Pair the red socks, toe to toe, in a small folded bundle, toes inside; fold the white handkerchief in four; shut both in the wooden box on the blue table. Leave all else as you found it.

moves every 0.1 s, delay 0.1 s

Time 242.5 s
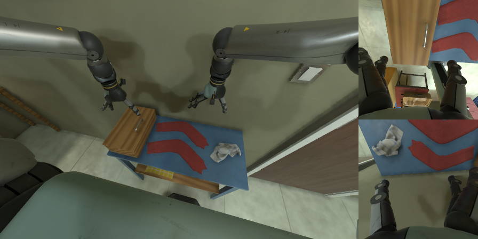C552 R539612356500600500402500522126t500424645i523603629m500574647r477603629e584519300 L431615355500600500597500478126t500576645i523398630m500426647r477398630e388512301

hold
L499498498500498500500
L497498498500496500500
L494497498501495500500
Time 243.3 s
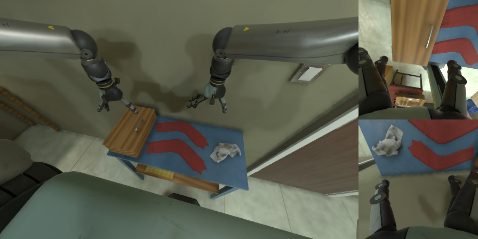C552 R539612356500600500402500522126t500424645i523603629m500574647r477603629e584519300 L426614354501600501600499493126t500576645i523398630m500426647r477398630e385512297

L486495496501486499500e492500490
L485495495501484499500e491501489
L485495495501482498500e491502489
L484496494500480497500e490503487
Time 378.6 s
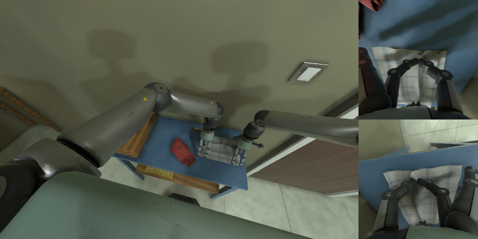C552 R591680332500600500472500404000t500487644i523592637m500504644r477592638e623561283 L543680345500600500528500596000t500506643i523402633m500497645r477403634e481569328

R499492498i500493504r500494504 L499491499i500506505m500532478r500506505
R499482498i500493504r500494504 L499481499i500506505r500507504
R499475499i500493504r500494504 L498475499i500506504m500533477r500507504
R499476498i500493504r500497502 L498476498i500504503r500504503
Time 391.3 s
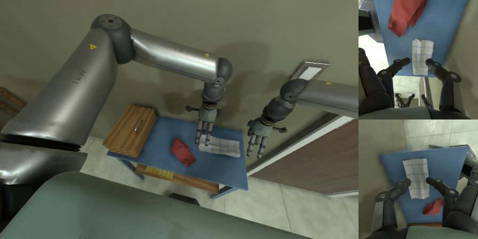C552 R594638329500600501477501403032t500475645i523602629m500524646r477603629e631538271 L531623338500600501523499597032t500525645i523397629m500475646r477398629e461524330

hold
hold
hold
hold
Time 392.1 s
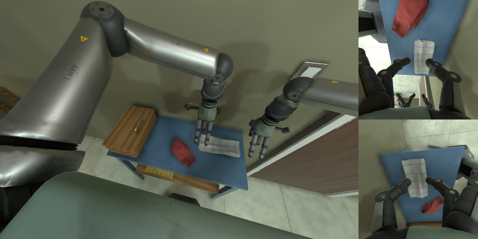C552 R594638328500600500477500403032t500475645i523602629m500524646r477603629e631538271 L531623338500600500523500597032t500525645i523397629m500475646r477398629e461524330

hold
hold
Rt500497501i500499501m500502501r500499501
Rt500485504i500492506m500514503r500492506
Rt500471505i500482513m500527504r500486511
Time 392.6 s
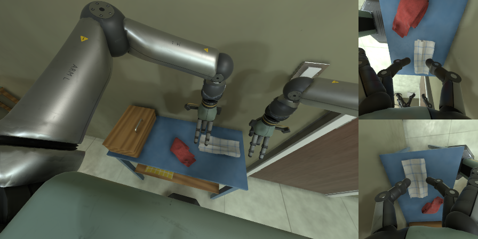C552 R594638328500600500477500403038t500471646i523601631m500528648r477601631e631538271 L531622337500600500523500597032t500525645i523397629m500475646r477398629e461524330

Rt500460501i500476515m500541500r500480513
Rt500463498i500479512m500537497r500480511
hold
Rt500486497m500511497r500491504
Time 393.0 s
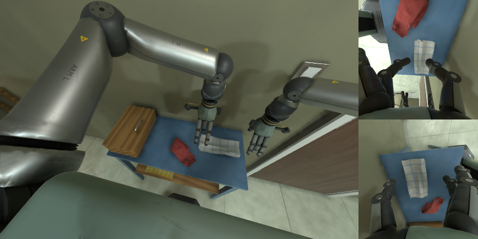C552 R594638328500600500477500403121t500432648i523577646m500570648r477578645e631538271 L531622337500600500523500597032t500525645i523397629m500475646r477398629e461524330

Rt500492497
hold
Rt500497499 B500502500
B500509500
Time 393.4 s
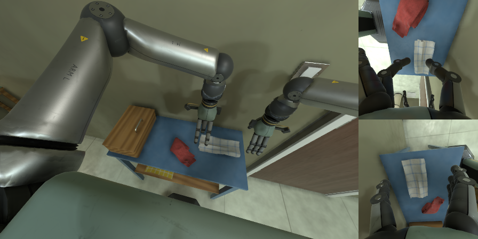C552 R594638328500600500477500403126t500425645i523575647m500573647r477574647e631538271 L531622337500600500523500597032t500525645i523397629m500475646r477398629e461524330

B500520500
B500530499
B500539499
B500548500
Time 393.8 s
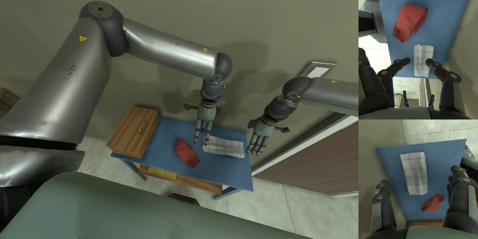C552 R593638328500600500477500403126t500424645i523575647m500574647r477574647e630538272 L530622338500600500523500597032t500525645i523397629m500475646r477398629e459524331

B500556500
B499560499
B499564499
B500566499
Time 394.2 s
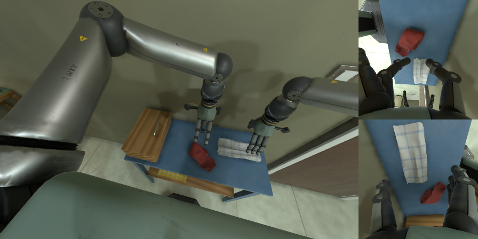C552 R593638328500600500477500403126t500424645i523575647m500574647r477574647e631538271 L530623337500600500523500597032t500525645i523397629m500475646r477398629e460524330

B500568499
B500568499
B500565499
B500562499
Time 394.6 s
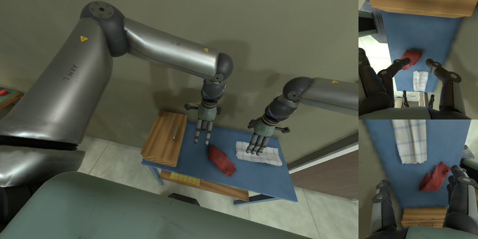C552 R594638328500600500477500403126t500424645i523575647m500574647r477574647e632538271 L531623337500600500523500597032t500525645i523397629m500475646r477398629e461524330

B499556499
B500550499
B500542499
R501500499 B500533500
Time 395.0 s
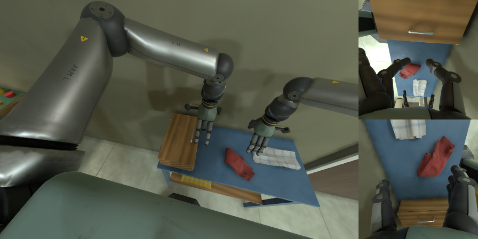C552 R594637328501600500477500403126t500424645i523575647m500574647r477574647e632538271 L531622337500600500523500597032t500525645i523397629m500475646r477398629e462524330

B500522500
B500512500
hold
hold
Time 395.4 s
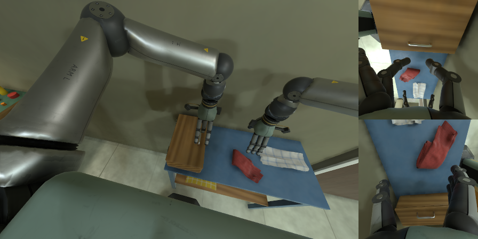C552 R594638328501600500477500403126t500424645i523575647m500574647r477574647e632538271 L531622337500600500523500597032t500525645i523397629m500475646r477398629e462524330

hold
hold
hold
hold
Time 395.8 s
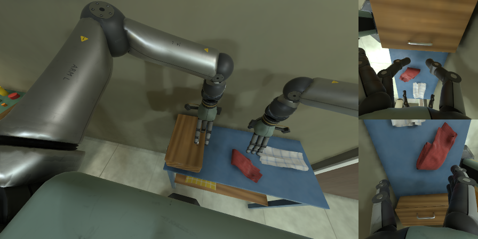C552 R594638328500600500477500403126t500424645i523575647m500574647r477574647e631538271 L530623337500600500523500597032t500525645i523397629m500475646r477398629e461524330

hold
hold
hold
R520505496500514500500t500504500i500496500m500497500r500497500 L498504499501485499500
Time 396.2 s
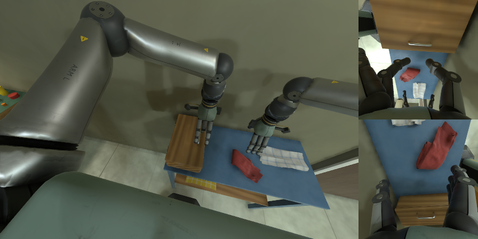C552 R594638328500600500477500403126t500424645i523575647m500574647r477574647e631538271 L531622337500600500523500597032t500525645i523397629m500475646r477398629e461524330

R541510494500529500500t500507500i500493500m500493500r500493500 L496508499502470497500
R552513492500535500500t500510500i500490500m500490500r500491500 L495510498503465496500
R552512493500534500500t500510499i500490500m500490500r500490500 L496510498503465496500
R551513492500534500500t500509499i500490499m500490499r500490499 L496510498502464496500
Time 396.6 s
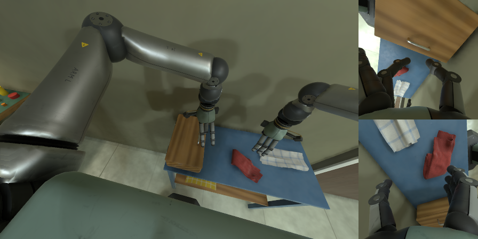C552 R614643326500600500436500423112t500434646i523564647m500563647r477564647e637544262 L529627337504600505475496597032t500525645i523397629m500475646r477398629e457530333

R549512493501534500500t500507499i500490499m500490499r500490499e507508486 L496510499501464495500e493512504
R549512493500534499500t500506500i500489500m500489500r500490500 L495510499501465495500e496502501
R550512493500534499500t500506500i500489500m500489500r500490500 L495510499501465494500e496502501
R550513492500534500500t500507499i500489500m500489500r500489500 L497510498501465494500e495509503
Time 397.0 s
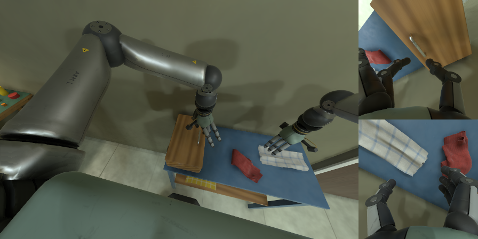C552 R636649324500600500406500465091t500441645i523551647m500550646r477552647e641547256 L528631337508599510429499571032t500525645i523397629m500475646r477398629e454533334

R550512492500534500500t500508499i500488500m500488500r500488500 L496510498500465493500e493516504
R550512493500534499500t500509499i500488500m500488500r500488500 L496510499500465493500e492516504
R546511493500531499500t500509500i500488500m500488500r500488500 L496509499500468493500e494514503
R528506496501519499500t500510500i500488500m500489500r500488500 L497505499500480495500
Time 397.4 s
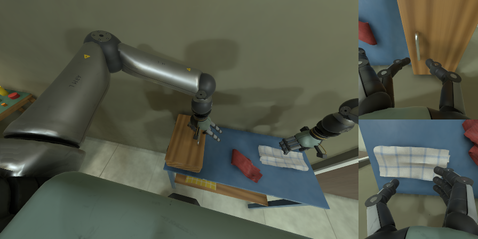C552 R657655321499600499401499514069t500450645i523537647m500537646r477538647e641552255 L527636337511598515404507528032t500525645i523397629m500475646r477398629e451538335

Rt500510500i500495500m500495500r500495500
R499498498500501499500t500510500i500495500m500496500r500495500
Rt500511500r500497500
Rt500511500
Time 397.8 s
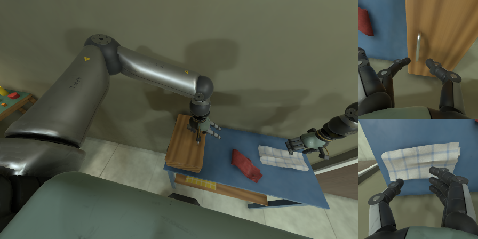C552 R660655321500600500402500521051t500461645i523530647m500530646r477531647e641552255 L527636337512598516403509521032t500525645i523397629m500475646r477398629e450539336

Rt500506499i500496499m500496499r500496499
R499499500t500501500i500499500m500499500r500499500
R499499501t500502500 L499500500
Rt500504500i500499500m500499500r500499500
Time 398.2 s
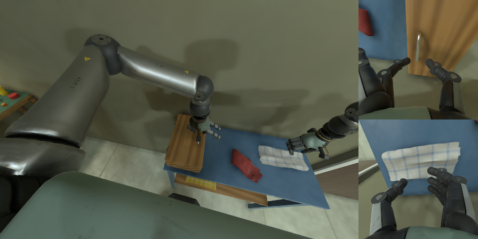C552 R660655321500600500402500521044t500467645i523528646m500529646r477529647e641552256 L527636337512598516403509521032t500525645i523397629m500475646r477398629e450539336

Rt500511498i500495499m500495499r500494499
R498499499t500502500i500501500m500501500r500501500
Rr500502500
R499508499m500503501 L500505500
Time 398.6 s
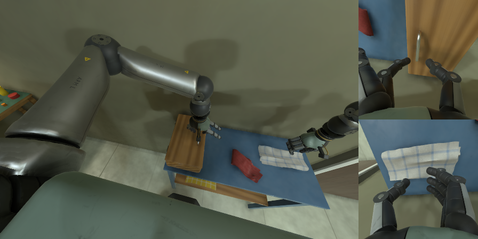C552 R660656321500600500402500520038t500472644i523527646m500528646r477528646e641552256 L527636337512598516403509521032t500525645i523397629m500475646r477398629e450539336

R499525501 L502515501
R499536502 L503522503
R499536502 L503522504
R499532501 L502521503
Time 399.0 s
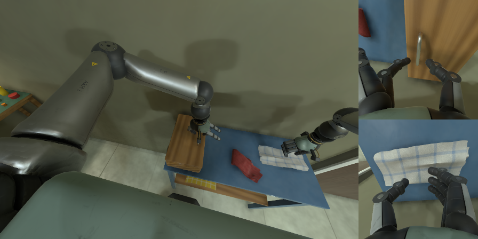C552 R660669322500600499402500520041t500470645i523529646m500529647r477529646e638559261 L529644339512598515403509521032t500525645i523397629m500475646r477398629e452545336

R498526499 L502518501500500500500
R498520499 L501516501
R499516499 L500515501
R499510500 L500510501
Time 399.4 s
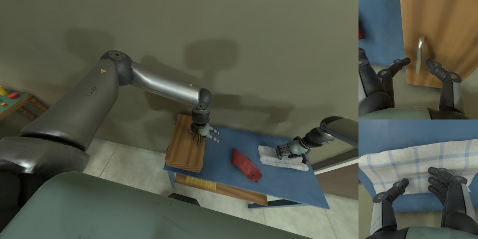C552 R660679322500600500402500520041t500470645i523529646m500529647r477529646e636565264 L530652340512598515403508521032t500525645i523397629m500475646r477398629e455550336

R499504499 L500505500
hold
hold
Rt500499501
Rt500501501i500499501m500499501r500499501 Lt500498500m500501500
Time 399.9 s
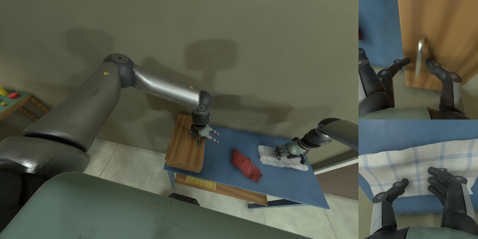C552 R660680323500600500402500520041t500470645i523529646m500529646r477529646e636566264 L530653340512598515403508521032t500525645i523397629m500475646r477398629e456551337

Rt500504500i500496500m500496500r500496500 Lt500495500m500504500
R499502499t500505500m500495500
Rt500505500i500495500m500495500r500495500 Lt500495500m500504500
Rt500505500i500496500m500495500r500495500 Lt500495500m500504500
Rt500505500i500496500m500495500 Lt500495500m500504500
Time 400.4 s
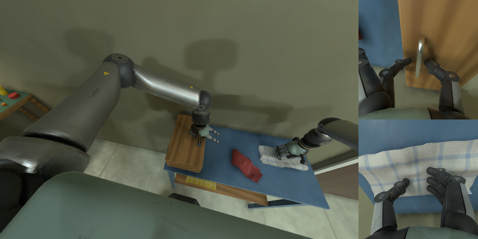C552 R660680323500600500402500520034t500473645i523525646m500525646r477525646e636566264 L530654340512598515403508521023t500521645i523397629m500480646r477398629e456551336

Rt500505500i500496500m500495500r500495500 Lt500495500m500504500
Rt500505500i500496500m500496500r500496500 Lt500495500m500504500
Rt500505500i500496500m500496500r500496500 Lt500495500m500504500
Rt500505500i500496500m500496500r500496500 Lt500495500m500504500
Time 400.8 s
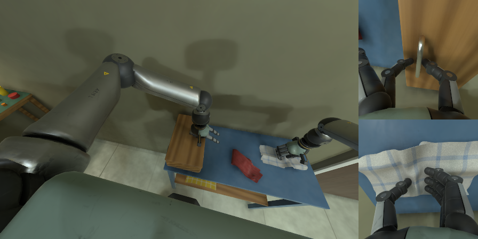C552 R660680323500600500402500520025t500477645i523520646m500520646r477520646e636566264 L530654340512598515403508521013t500515645i523397629m500484646r477398629e455551336

Ri500496500m500496500r500496500 Lm500504500
Rt500504500i500496500m500496500r500496500 Lt500498500m500504500
Rt500504500i500496500m500496500r500496500 Lt500497499i500501501m500504499
Rt500504500i500496500m500496500r500496500 Lt500493497i500505504m500510496r500504504
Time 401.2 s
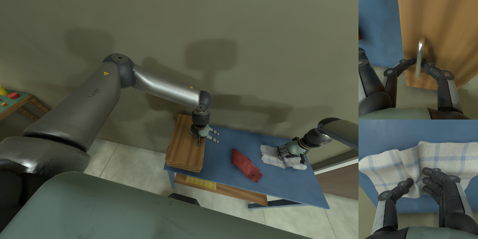C552 R660680323500600500402500520017t500481645i523516646m500516646r477515646e636566264 L530654340512598515403508521005t500511645i523397629m500489646r477398629e455551336

Rt500504500i500496500m500496500r500496500 Lt500500501i500501500m500501500r500499500
Rt500504500i500496500m500496500r500496500 Lt500498499i500501500m500503499r500501501
Rt500504500i500496500m500496500r500496500 Lt500502501i500497498m500497502r500498498
Ri500496500m500496500r500496500 Li500498499r500499499
